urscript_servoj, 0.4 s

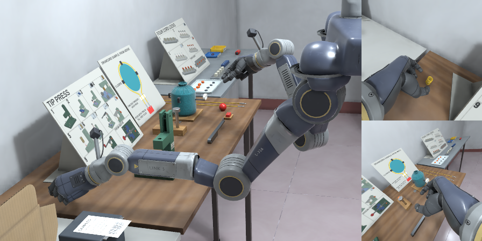R joints 35 24 6 120 18 -86 51, 489 -412 212, 72 33 -61, 42 -91 0, 18, tips 15 24 124, 15 70 125, 7 44 74, -10 40 66, -21 39 59. L joints -1 46 10 46 -6 -33 62, 784 216 41, 59 -48 -64, -63 -77 0, 31, tips 15 -15 124, 15 -79 125, 6 -43 74, -10 -40 66, -22 -39 60. Torso joints 535. Base. Camera -61 1361 714, 36 -87 -33, -93 -36 -6
servoj([0.6087, 0.4230, 0.1086, 2.0906, 0.3088, -1.4970, 0.8816]) # right
rq_move(207) # right
set_thumb([0.015, 0.024, 0.124]) # right
set_index([0.015, 0.070, 0.125]) # right
set_middle([0.007, 0.044, 0.074]) # right
set_ring([-0.010, 0.040, 0.066]) # right
set_little([-0.021, 0.039, 0.059]) # right
servoj([-0.0218, 0.8048, 0.1715, 0.8104, -0.1064, -0.5745, 1.0833]) # left
rq_move(172) # left
set_thumb([0.015, -0.015, 0.124]) # left
set_index([0.015, -0.079, 0.125]) # left
set_middle([0.006, -0.043, 0.074]) # left
set_ring([-0.010, -0.040, 0.066]) # left
set_little([-0.022, -0.039, 0.060]) # left
set_torso([0.535])
set_base([0.000, 0.000, 0.0000])

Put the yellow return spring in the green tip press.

servoj([0.6086, 0.4225, 0.1086, 2.0917, 0.3087, -1.4974, 0.8820]) # right
rq_move(208) # right
set_thumb([0.015, 0.023, 0.124]) # right
set_index([0.015, 0.069, 0.125]) # right
servoj([-0.0450, 0.8724, 0.1856, 0.6341, -0.2105, -0.4668, 1.1813]) # left
rq_move(202) # left
set_thumb([0.015, -0.022, 0.124]) # left
set_index([0.015, -0.070, 0.126]) # left
set_little([-0.021, -0.039, 0.059]) # left
set_base([0.000, 0.000, -0.0002])
